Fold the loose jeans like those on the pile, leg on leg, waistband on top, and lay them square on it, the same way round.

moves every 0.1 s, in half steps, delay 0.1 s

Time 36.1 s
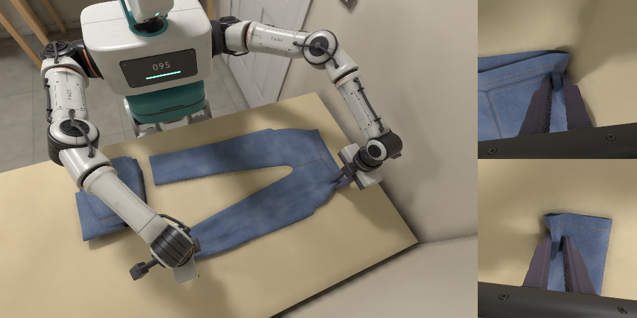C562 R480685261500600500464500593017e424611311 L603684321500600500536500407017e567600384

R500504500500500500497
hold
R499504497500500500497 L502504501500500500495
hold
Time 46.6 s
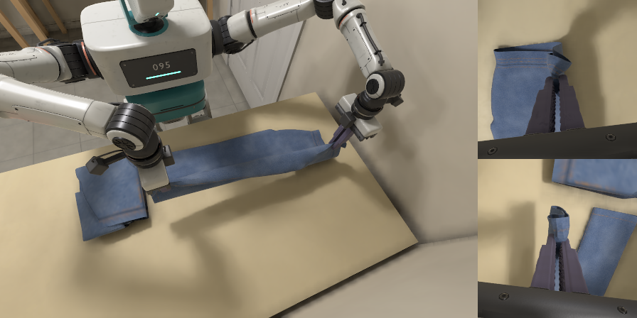C562 R464649303501600498464502593006e390575319 L594659347501600497536496407007e572584422

R491514525496500500500 L495506518493498496500
R490516526495500497500 L494506519492500498500
R490520526495500497500 L494508519492500498500
R489522528496500500500 L494510519493500496500
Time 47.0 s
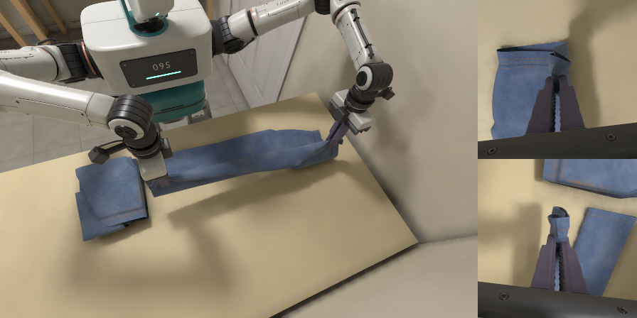C562 R462652308503600494464506593006e386574320 L593661351504599490536490407007e573587431

R489524528496500500500e490490510 L494512519491500495500
R489526528495500497500 L493514521490500497500
R488528530495500497500 L492516523490500497500
R490530531494500499500 L494520522490500497500
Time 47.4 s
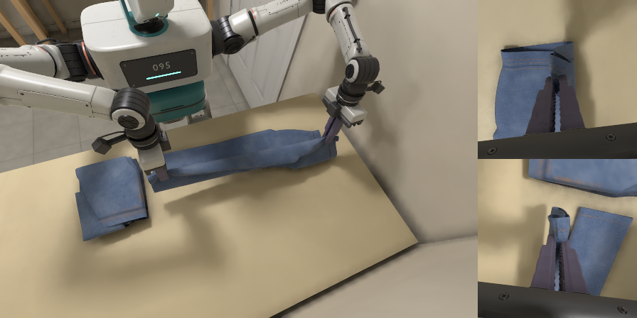C562 R460658314504599490464511593006e384573322 L591664355506598483536482408007e575594442

R490532531494500499500 L494522522490500497500
R489534528494500499500 L494522519491500495500e502554545
R488534525495500497500 L492522518490500494500e490518542
R490530526495500497500 L493520517491500495500
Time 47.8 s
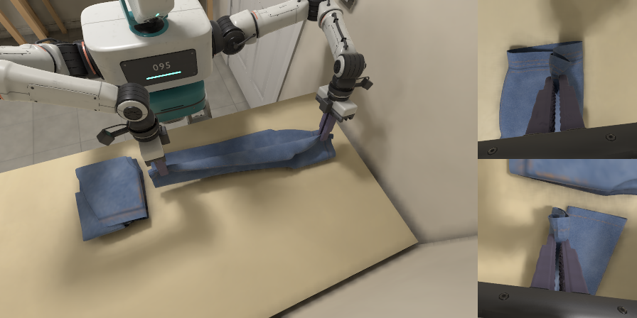C562 R458665321506599485464516592006e384572322 L590669359509596475535474410007e575604452

R491528525494500499500 L495518518491500495500
R492526523494500499500 L496520516490500497500
R491524520495500497500 L497518514492500498500
R492522518497500498500 L498516512492500498500
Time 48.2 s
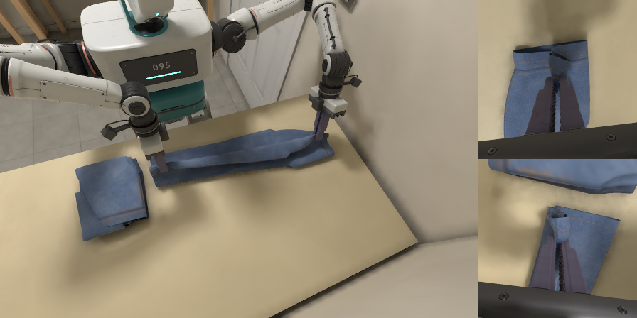C562 R456672326507598481464521591006e386570323 L588673363512594468534466412007e570598458

R495522518497500498500 L497516510492500498500
R493520517496500500500e517490507 L497514510493498496500
R494516515496500500500e516490509 L498512508495498497500
R496514511e513494505 L498510508495500497500
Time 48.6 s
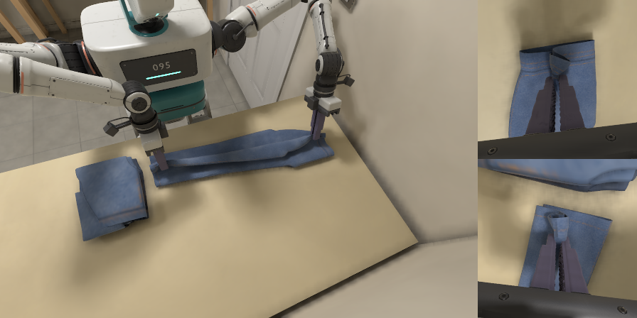C562 R454676330509597477465524590006e390569324 L588677365515592463534460415007e567594462

R497512510498500499500e511496501 L497510505496500500500
L498506503497500501500
R499502502
hold
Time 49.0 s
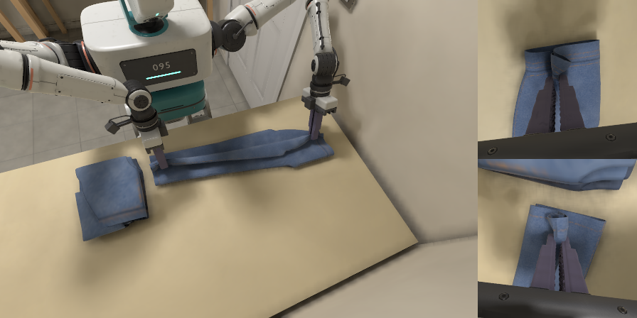C562 R454678332509597476465526590006e392568325 L587678366515591461533458416007e566593463

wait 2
L500500500500500500505
hold
L502500501500500500511
L501500503
L499500502501500498516
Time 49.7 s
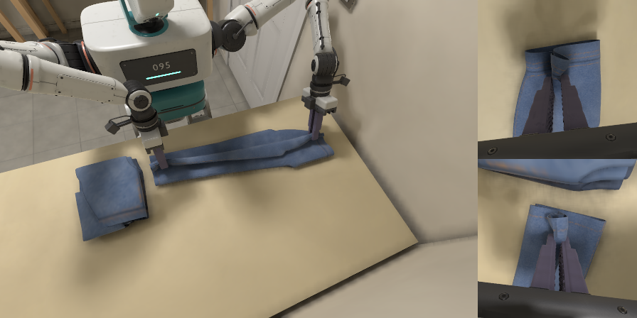C562 R454678332509597476465525590006e391568325 L587678366515591461533458416018e566593463

L498502503
L497502505
L496500507502500501500
L492500507505500503500
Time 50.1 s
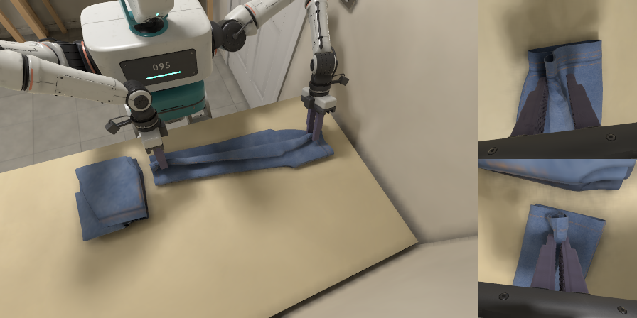C562 R454678332509597476465525590006e391568325 L587678367515591462533459415028e565592463

L488500509507500504500
L484502512507500504500
L481500513508500502500
L478500515508500502500
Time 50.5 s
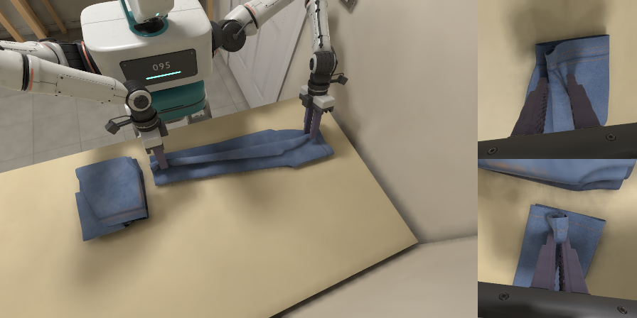C562 R454678332509597476465525590006e391568325 L583679369513593467534464413028e565592463

L473500515507500504500
L473500515507500504500
L473500515508500502500
L472502517508500502500
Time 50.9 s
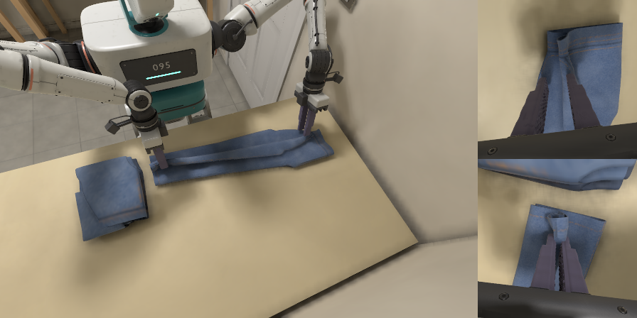C562 R454678332509597476465525590006e391568325 L578679373511595472535470411028e564590463

L473500515507500504500
L474500513507500504500
L474500510507500504500
L471498511507500504500
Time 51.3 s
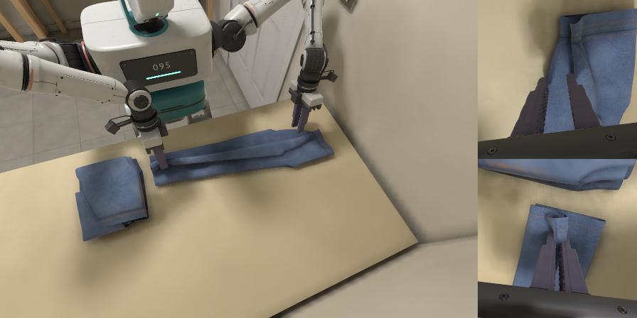C562 R454678332509597476465525590006e391568325 L573679375509597476535475410028e564590463

L471498511506500501500
L471498511506500501500
L472498509507500504500
L472498509507500504500
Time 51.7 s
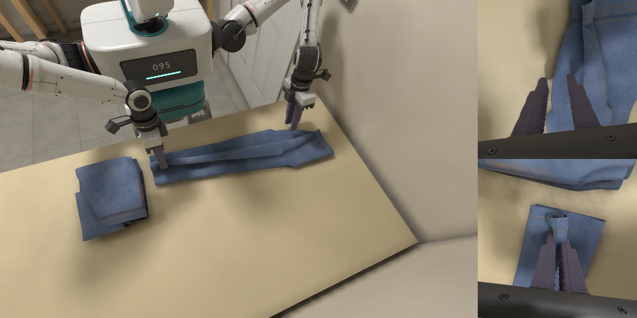C562 R454678332509597476465525590006e391568325 L565678378507598482536480409028e564589462

L472498509505500503500
L475496509505500503500
L475496509505500503500
L478498506503500502500
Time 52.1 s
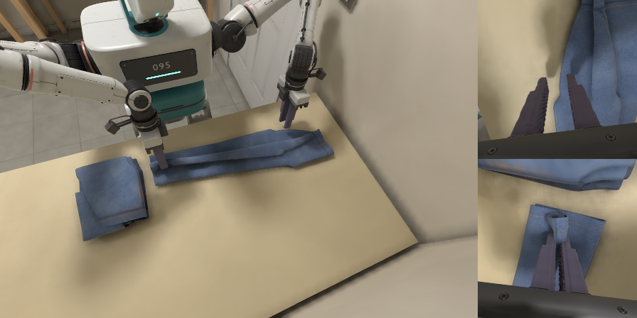C562 R454678332509597476465525590006e391568325 L560677380505599486536485408028e565589461

L486498504
hold
L500500500
hold
L501498498500502500500
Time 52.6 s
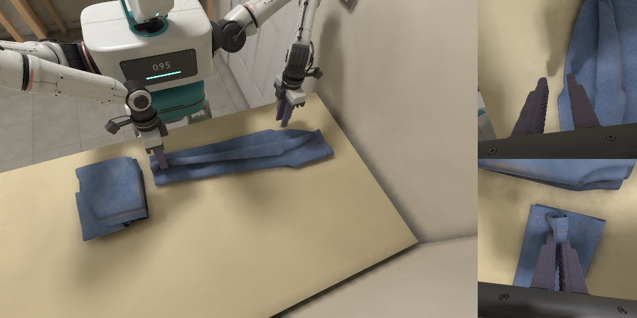C562 R454678332509597476465525590006e391568325 L558677381505599487536486408028e565588461

L497490494503510499500
L492482489503516499497
L492478486503520499500
L491476483503522499500
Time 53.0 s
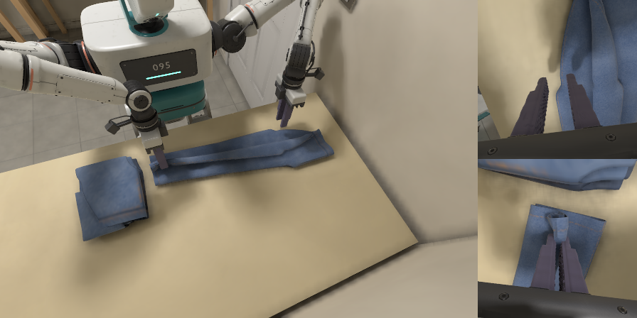C562 R454678332509597476465525590006e391568325 L557674379504599488526487404024e567590459

L491478483501522498500
L486478483500522500500
L484478480502524501500
L483482477503526499496
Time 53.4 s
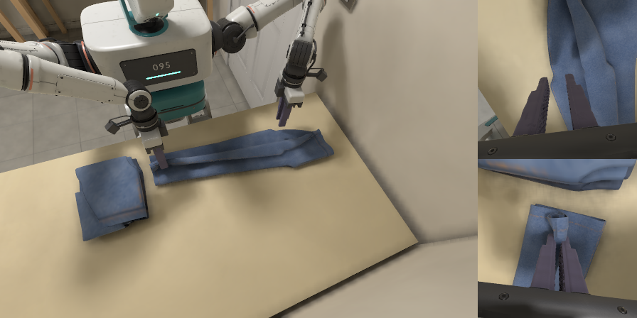C562 R454678332509597476465525590006e391568325 L554669375503599488509488401025e570593455

L481486476503526499500
L478490474503528499500
L474496469503528499500
L469498464503528499497
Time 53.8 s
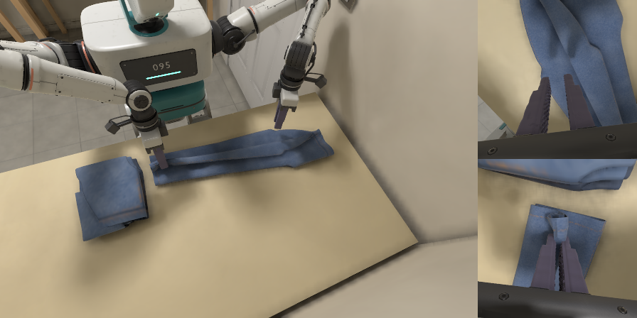C562 R454678332509597476465525590006e392568325 L549667369501600491488491401021e572589446

L462500458501530498500
L453500453501532498500
L446500449502530501500
L444500445502530501496
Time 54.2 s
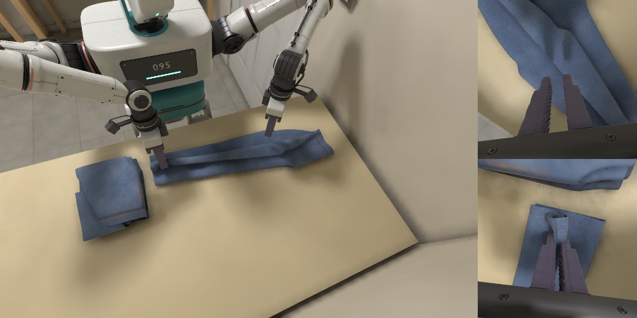C562 R454678332509597476465525590006e392568325 L539666359501600493465493406018e568578429

L440502443502532501500
L438502442500532500500e482488414
L441502446501532498500e493510418
L445502451503532499496e497522423
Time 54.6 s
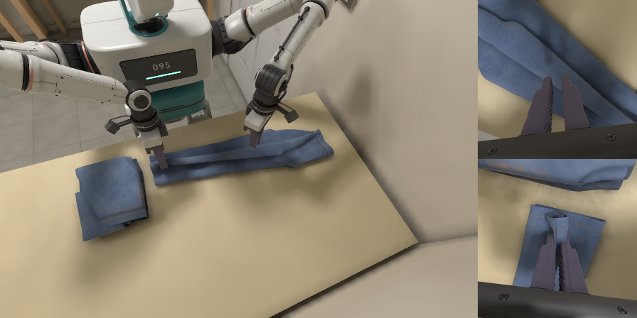C562 R454678332509597476465525590006e392568325 L526667347500600495443496418014e564574410

L451502456502532501500e500528431
L457502462502530501500e493520443
L466502471500530500500e488510456
L475504479501530498500
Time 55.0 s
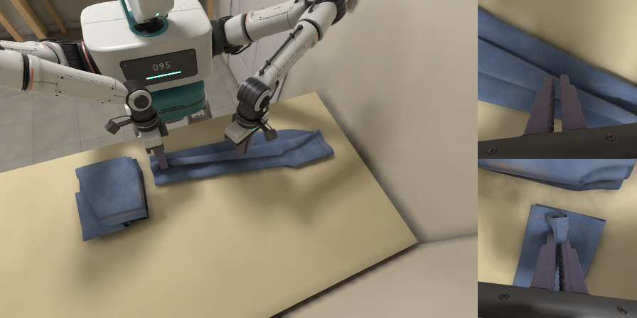C562 R454678332509597476465525590006e391568325 L516668338500600497425498433009e562578396

L485506487503530499500
L489508491502528501503
L490512497502528501503
L493516496501528498503
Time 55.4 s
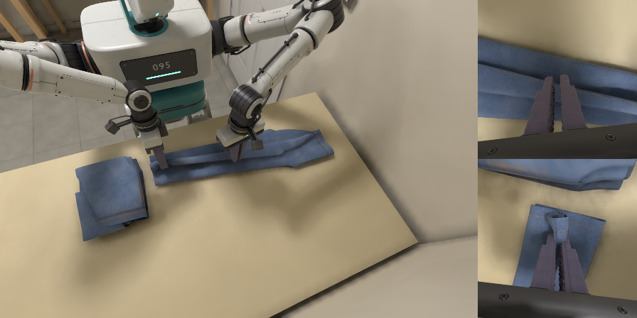C562 R454678332509597476465525590006e392568325 L513669336499600499412499452009e560579391

L493520496501522498503e501518482
L493522496501516498503e505524482
L495524497502508501495e506522485
L497524498e505518487
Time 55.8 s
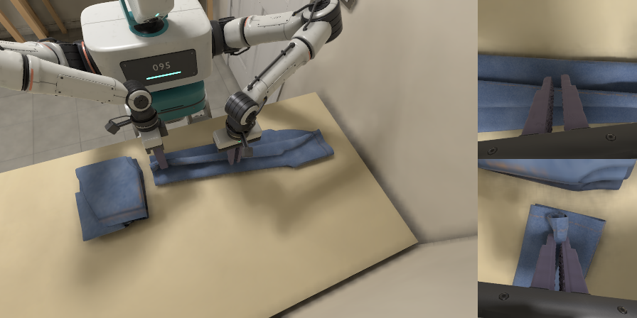C562 R454678332509597476465525590006e391568325 L512674335500600500407500463012e561584388

L497524498500500500500e506518490
L498524499e503518490
L498522499e504516493
L500518500e503512495
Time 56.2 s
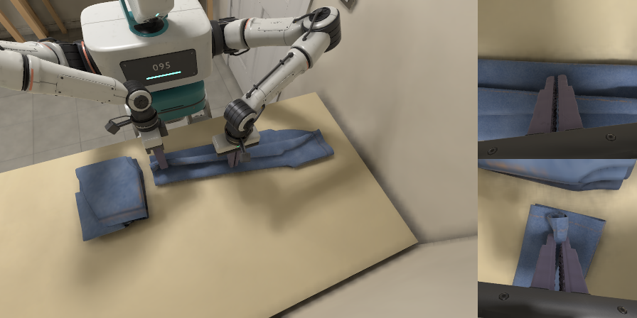C562 R454678332509597476465525590006e391568325 L511679335500600500407500463005e561587386

L500510500
L500504500
hold
hold
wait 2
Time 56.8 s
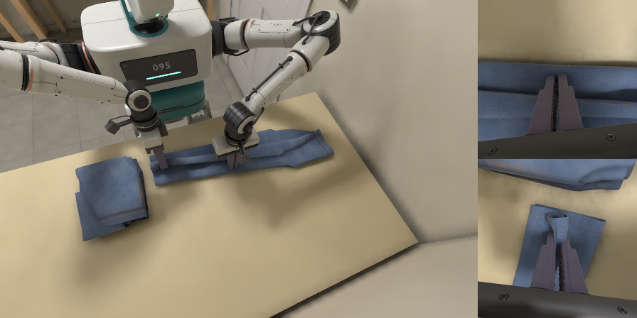C562 R454678332509597476465525590006e391569325 L511681335500600500407500463005e562588385

L499500506
L497500514
L496500519
L495500520
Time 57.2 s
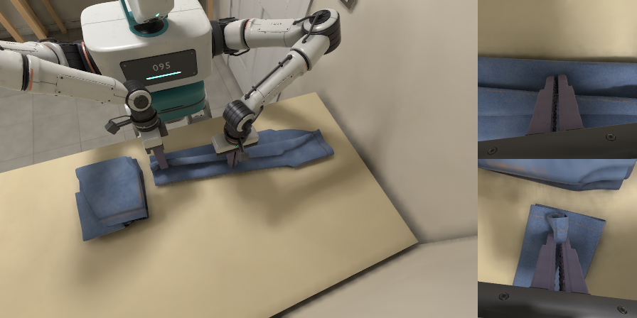C562 R454678332509597476465525590006e391569325 L511681338500600500407500463005e562588386

L497500521
L497500521
L499500522
L501500523500500500497
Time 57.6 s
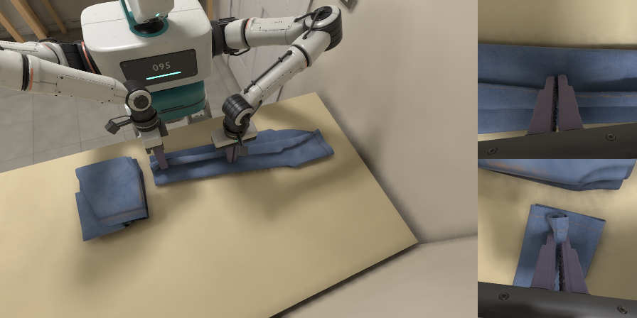C562 R454678332509597476465525590006e391569325 L510681342500600500407500463005e563587389

L502500524
L504500525
L505500524500500500509
L507500525
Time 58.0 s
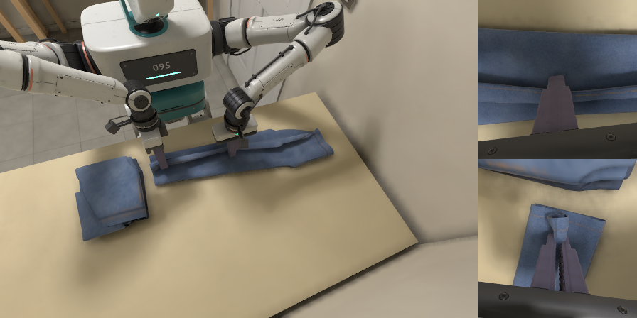C562 R454678332509597476465525590006e391569325 L511681348500600500407500463000e565586392

L510500526
L513498526e518506526
L515498527e519510527
L518500526
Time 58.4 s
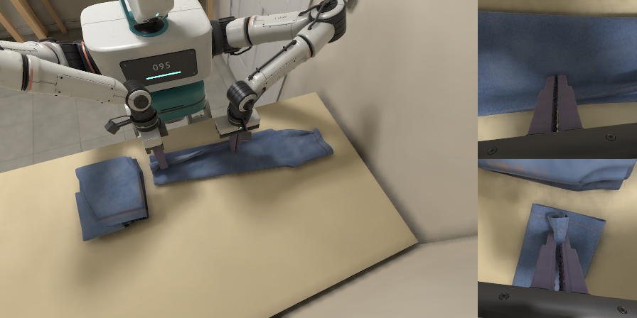C562 R454678332509597476465525590006e391568325 L514681354500600500407500463004e569588398

L520500525
L522500526
L521500523
L520500521
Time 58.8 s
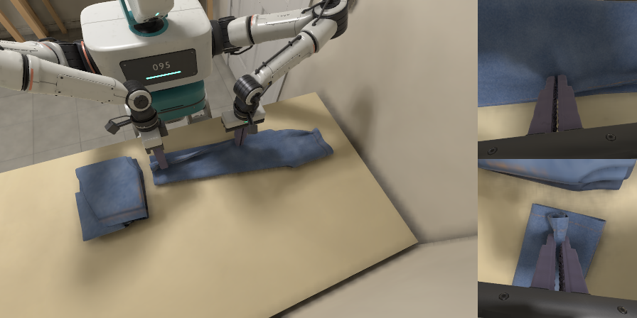C562 R454678332509597476465525590006e391568325 L518681359500600500407500463004e572590406

L520500521
L519500520
L512500511
hold
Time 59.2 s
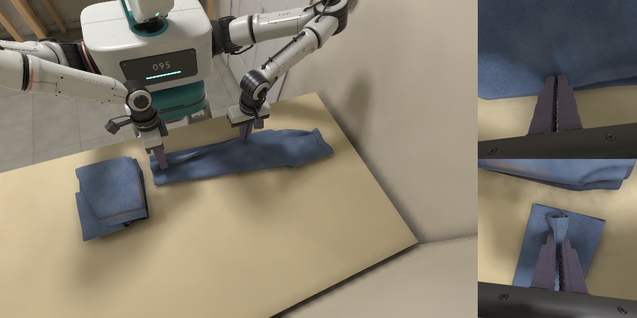C562 R454678332509597476465525590006e391568325 L522681363500600499407500463004e575592412

L500500500
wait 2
R499502502
R499504502502500501500
R498506503503500502500
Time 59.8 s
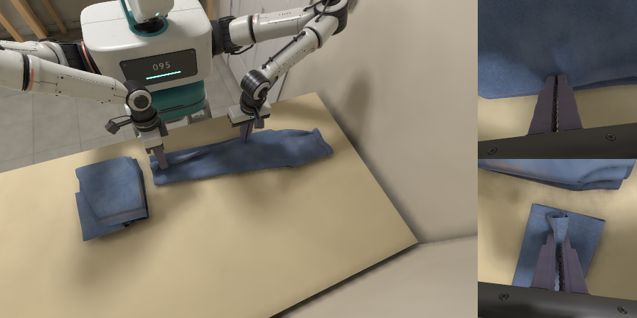C562 R454678332509597476465525590006e392568325 L522681363500600500407500463004e575592412

R497504505503500502503
R499502506504500500500
R499502506504500500512
R498502508505500503500
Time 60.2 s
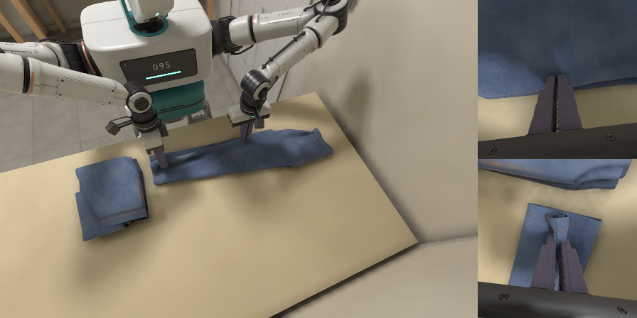C562 R453679333508598480465522591018e391570323 L522681363500600500407500463004e575592412

R498500508505500503507
R498500508505500503500
R497500510
R498500512504500500500
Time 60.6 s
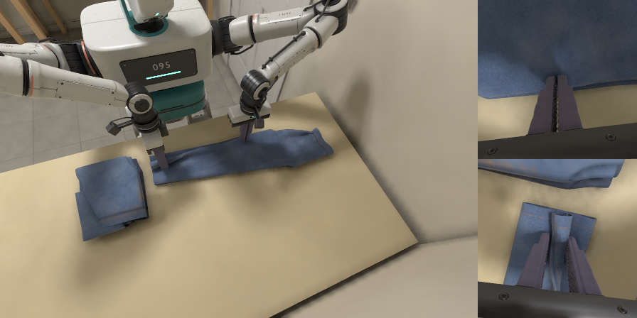C562 R453679335506598483464518592025e391570323 L522681363500600500407500463004e575592412

R498500512506500501500
R498500512505500503500
R499500513505500503500
R501500514505500503500
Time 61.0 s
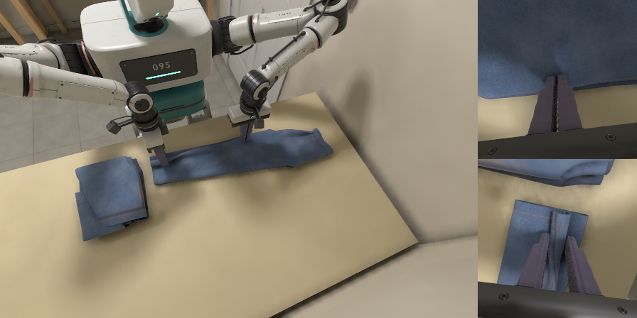C562 R452679338505599487464513592025e391571322 L522681363500600500407500463004e575592412

R501500514506500501500
R503500515506500501500
R502500517
R502502517503500502500
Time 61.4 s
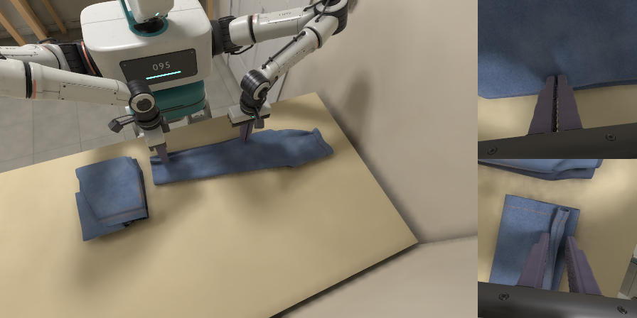C562 R453679341504600491464510593025e392572322 L522681363500600500407500463004e575592412

R504500518505500503500
R504500518506500501500
R505500516504500500500
R502500517503500502500
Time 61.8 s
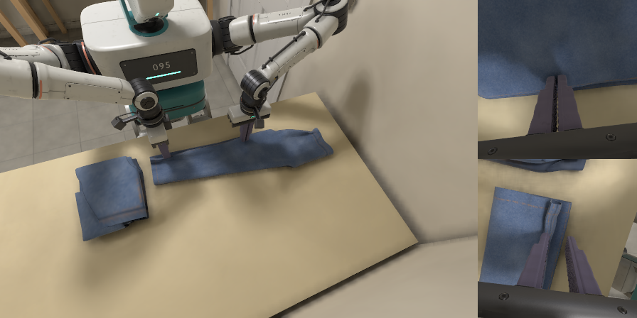C562 R453679345502600495464506593025e394572321 L522681363500600500407500463004e575592412

R504500518503500502500
R503500511
hold
hold
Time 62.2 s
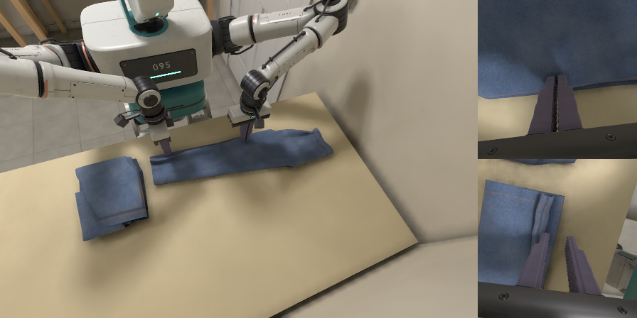C562 R454679348501600496464504593025e396572321 L522681363500600500407500463004e575592412

R500492500502496501500 L502490501500500500504
R500482500502492501500 L502480501500500500506
R498476499502490501500 L504474500
R499476497502490501500 L507474499500500500508
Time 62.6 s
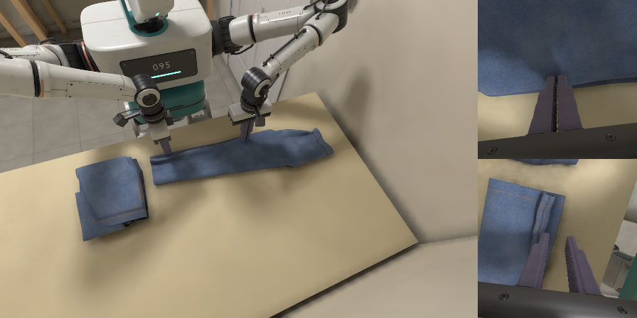C562 R454676348501600497459503591025e394573321 L522677363500600500407500463004e575591414

R499478497502490501500e484496505 L510474499
R500478496502490501503 L512476500
R498478495502490501500 L513476501499500502500
R498480495502490501500 L518478501501500503506
